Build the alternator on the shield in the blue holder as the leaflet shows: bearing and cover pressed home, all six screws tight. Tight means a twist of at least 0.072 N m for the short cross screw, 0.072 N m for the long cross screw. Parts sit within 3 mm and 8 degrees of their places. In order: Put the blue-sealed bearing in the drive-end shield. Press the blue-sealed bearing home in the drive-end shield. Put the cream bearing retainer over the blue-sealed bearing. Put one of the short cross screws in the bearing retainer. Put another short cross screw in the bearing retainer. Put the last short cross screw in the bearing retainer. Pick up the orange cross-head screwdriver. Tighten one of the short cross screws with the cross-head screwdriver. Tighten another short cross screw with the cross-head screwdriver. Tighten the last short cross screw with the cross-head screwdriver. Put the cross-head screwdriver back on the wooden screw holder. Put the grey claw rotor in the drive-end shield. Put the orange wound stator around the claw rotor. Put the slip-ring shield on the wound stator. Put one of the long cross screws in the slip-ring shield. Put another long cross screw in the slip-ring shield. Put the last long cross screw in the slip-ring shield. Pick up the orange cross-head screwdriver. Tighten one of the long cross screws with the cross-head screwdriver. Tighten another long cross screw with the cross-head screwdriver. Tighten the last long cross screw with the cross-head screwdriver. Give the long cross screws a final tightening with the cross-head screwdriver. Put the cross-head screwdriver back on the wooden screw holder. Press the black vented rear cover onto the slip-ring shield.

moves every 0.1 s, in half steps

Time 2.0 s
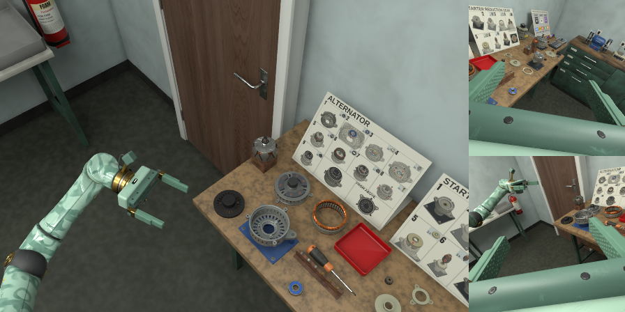C552 R496715246485507599598511514110e475744134 L457717378589514458459488410110e367732346

B510512507
B512516509
B514519511
B517522512
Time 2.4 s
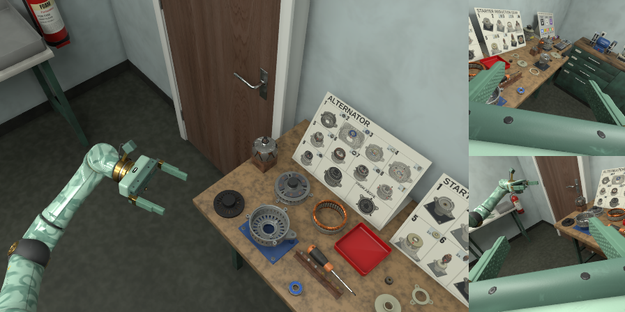C552 R499715257482507598598511517110e480744144 L456717389591514460462488408110e367732353

B520525514
B522528516
B524531518
B526534519
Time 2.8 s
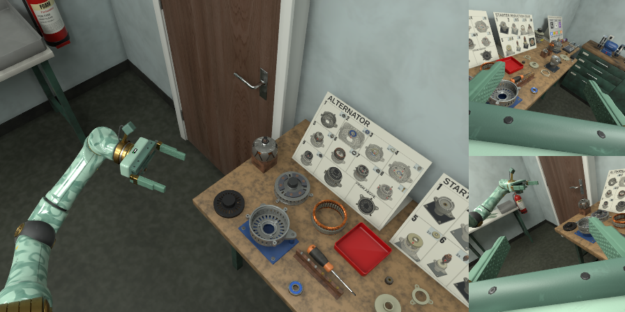C552 R504715277477507597597511522110e490744162 L454717406593514465466488407110e367732365

B528536520
B529538521
B530539522
B531541523
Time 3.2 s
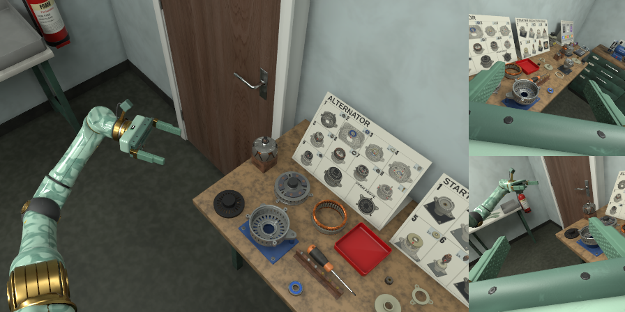C552 R507715300472507596596511527110e501744187 L451717426594514470471488405110e366732382

B532542523
B533543524
B534544525
B534544525
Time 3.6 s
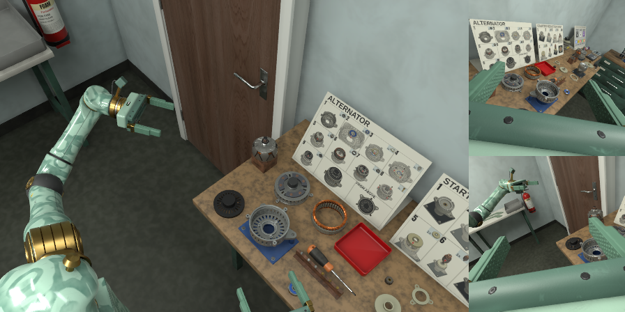C552 R511715333464507593593511535110e512744216 L443717454596514478479488403110e363732401

B534544524
B533544524
B533544524
B533543524
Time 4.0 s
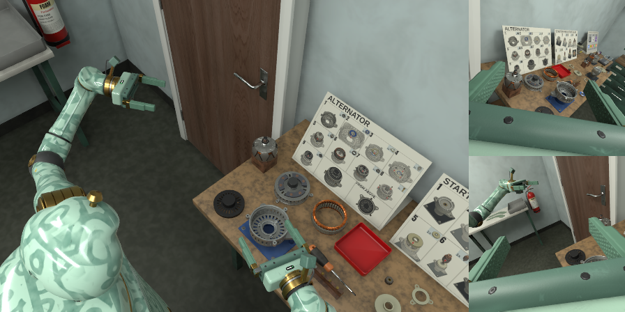C552 R511715363458507590590511542110e521744247 L435717479598514485486488402110e359731420

B532541523
B530539522
B529538521
B528536520
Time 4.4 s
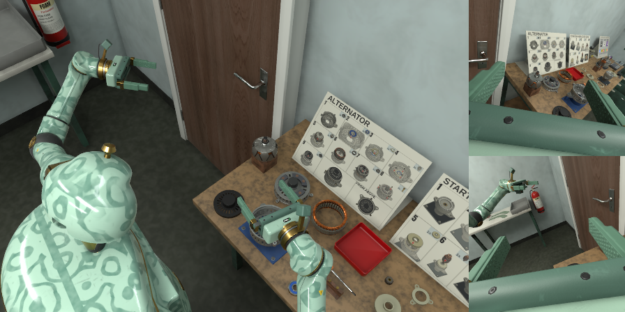C552 R509715390452507587587511547110e527744275 L426717501599514491493488401110e354731437

B526534519
B524532518
B522529516
B520526515
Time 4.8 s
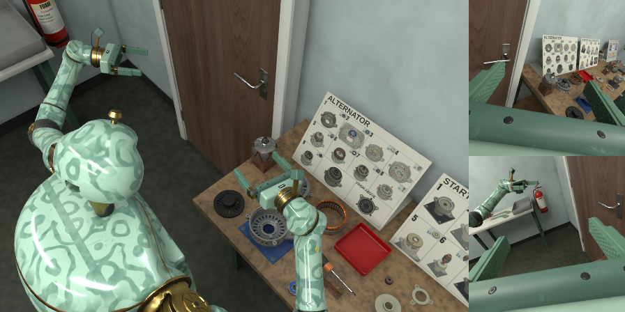C552 R507715411447507585585511552110e531744298 L418717518599514496498488401110e349731451

B518523513
B515519511
B512516509
B510513507
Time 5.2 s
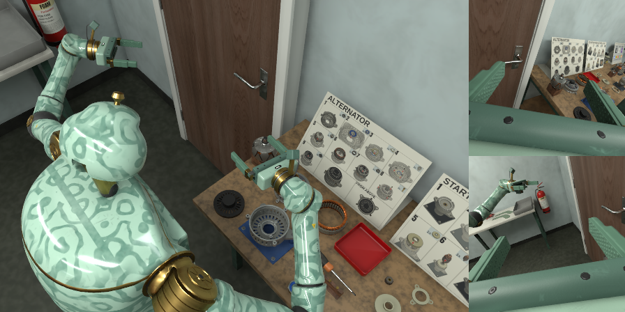C552 R505715424445507583583511555110e532744313 L412717527599514500501488401110e345731459

B508509505
B505506504
hold
hold
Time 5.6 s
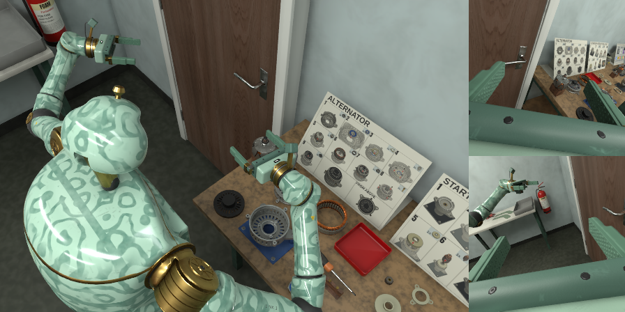C552 R504715428444507582583511555110e533744318 L411717530599514501502488401110e344731462

hold
hold
hold
hold
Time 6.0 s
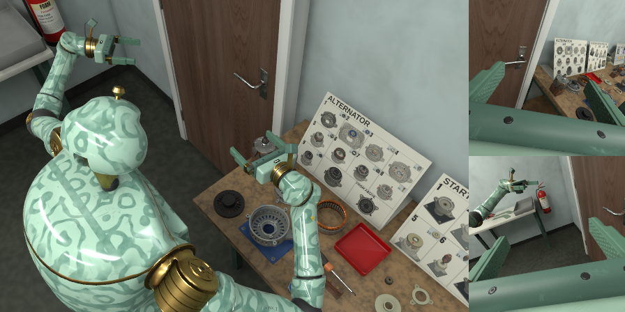C552 R504715427444507582583511555110e533744318 L411717530599514501502488401110e344731462

hold
L500498498
hold
hold
R505516480492500500500
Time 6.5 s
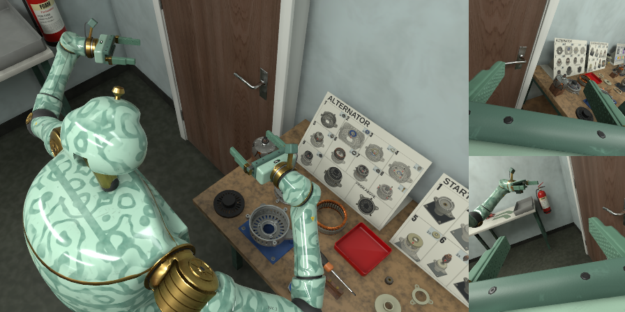C552 R504715427444507582583511555110e533744318 L411717530599514501502488401110e344732462

R515536459482500499497
R522554441468500498500
R524562431458500499490
R524562433452504499500
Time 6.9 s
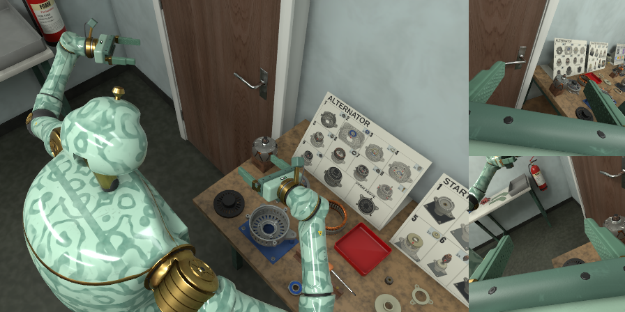C552 R508726416444525579583522552099e535739306 L411717530599514501502488401110e344732462

R522560437448506499494
R522556441448510497500
R521550445450514497493
R521546447452516497500
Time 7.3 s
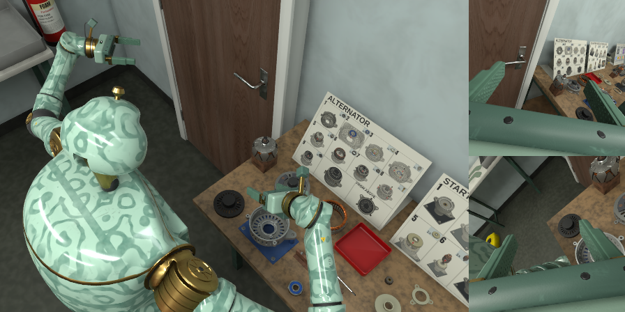C552 R513738403450554568586537534086e538729297 L411717530599514501502488401110e344732462

R521546449452520497495
R519544451452522495500
R519542451454524495494
R521540449456528495500
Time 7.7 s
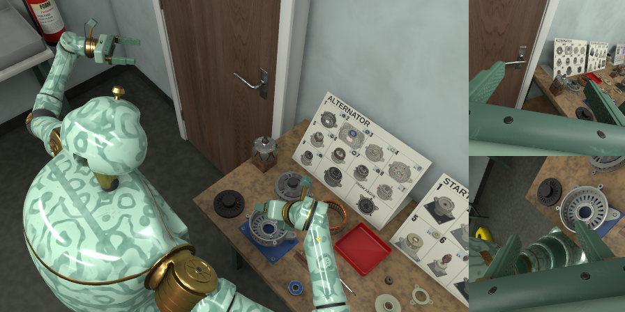C552 R517748392462576552591542505075e540722293 L411717530599514501502488401110e344732462

R521540449458530493494
R521540449460530492500
R519540451462532492494
R519540449462534492500
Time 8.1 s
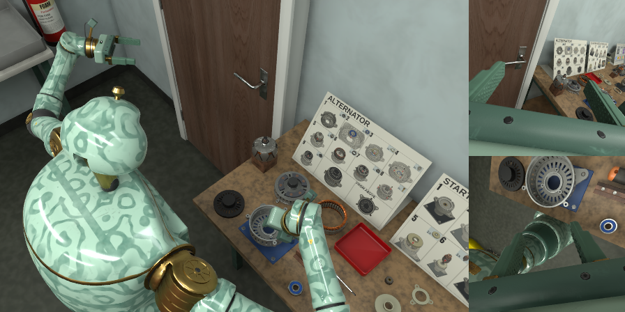C552 R522758380478592532589532468063e541718292 L411717530599514501502488401110e344732462

R521542447465536490500
R522544443467538490500
R524544439469538488500
R526548435471538486500
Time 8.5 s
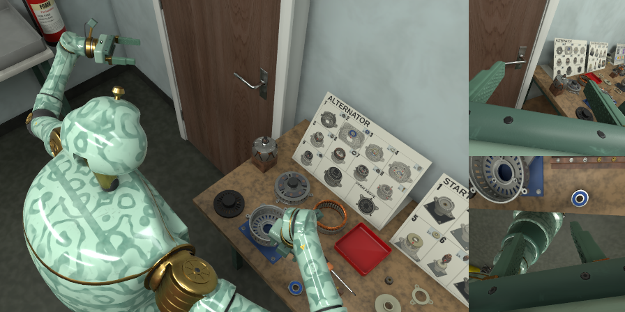C552 R526766369490598515579517441063e540717290 L411717530599514501502488401110e344732462

R524550433473536486500
R520544443481526491500
R515532457488518493500
R509516477494508496500
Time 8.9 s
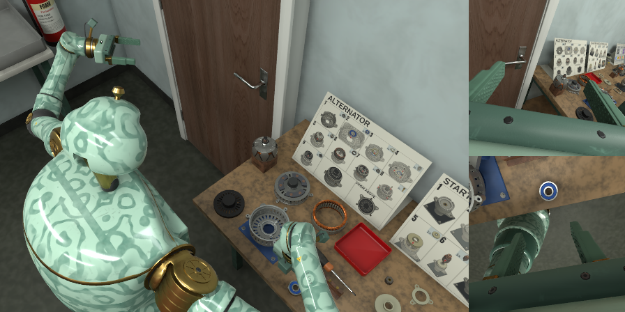C552 R531776357500600501565501424063e538717285 L411717530599514501502488401110e344731462

R502506492
R500500498
hold
R500502500
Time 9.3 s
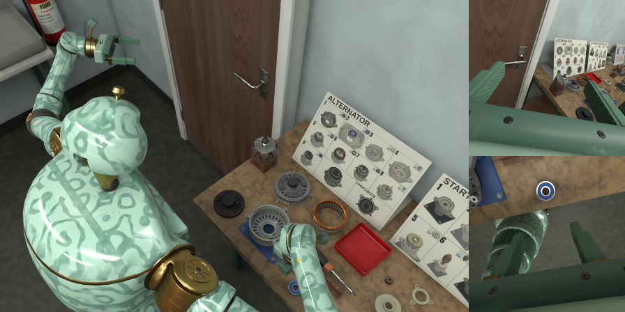C552 R531776356500600500565500424063e538717284 L411717530599514501502488401110e344731462

R500518500
R500540500
R498564500
R498582500
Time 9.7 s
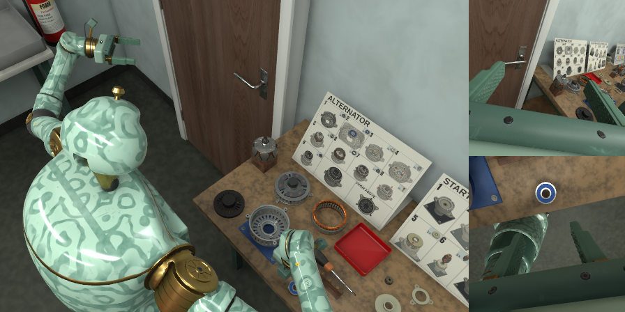C552 R531787356500600500565500424063e537720285 L411717530599514501502488401110e344731462

R500588500500500500500
R500582498
R500562500
R498538500
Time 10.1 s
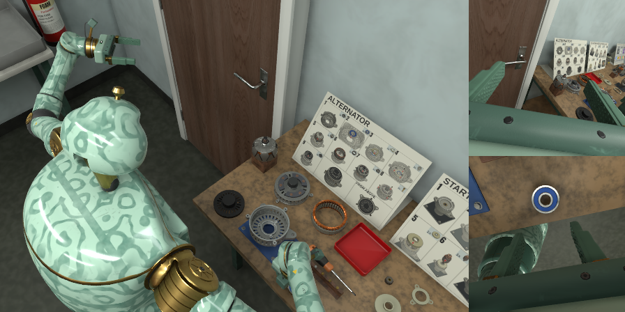C552 R531803356500600500565500424063e535728287 L411717530599514501502488401110e344732462

R498518500
hold
hold
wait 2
R510514505
